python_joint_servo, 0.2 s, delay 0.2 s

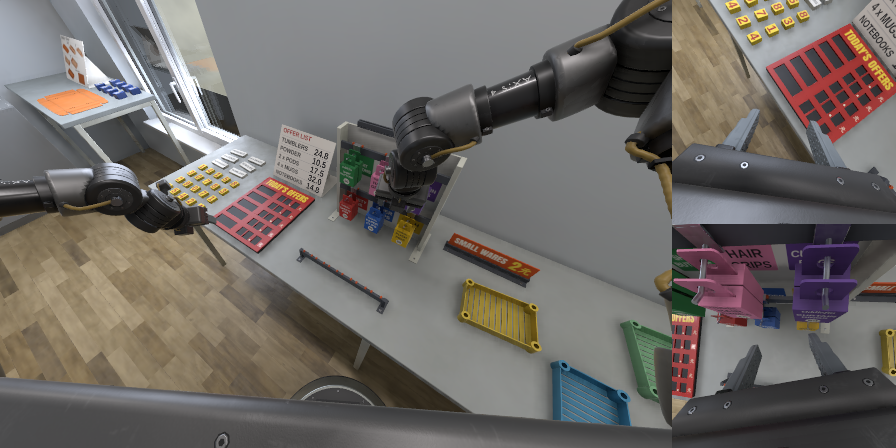R joints 118 9 -125 109 -61 -9 21, 578 -130 263, 45 -9 -89, -25 -97 -3, 66. L joints 101 63 -122 112 -49 -34 -34, 560 452 170, 56 15 -82, 25 -97 0, 66. Torso joints 778. Base. Camera 128 5 691, 65 4 -76, 6 -100 0
right.servo_j([2.059, 0.164, -2.182, 1.905, -1.070, -0.162, 0.366])
right.gripper.move(0.066)
left.servo_j([1.761, 1.096, -2.128, 1.962, -0.847, -0.596, -0.596])
left.gripper.move(0.066)
torso.move(0.778)
base.move(0.000, 0.000, 0.000)

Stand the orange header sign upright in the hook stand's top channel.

right.servo_j([1.987, 0.622, -2.185, 2.148, -0.921, -0.351, -0.321])
right.gripper.move(0.028)
left.servo_j([1.763, 1.093, -2.127, 1.964, -0.853, -0.597, -0.590])
